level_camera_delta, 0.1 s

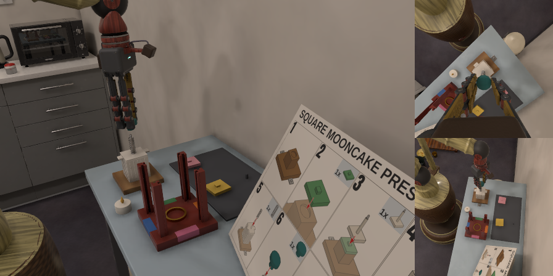R -219 305 846, 0 100 0, 20 0 98, 36. Camera 486, -3 41 91, 100 7 0

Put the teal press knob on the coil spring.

R498501499499498500494
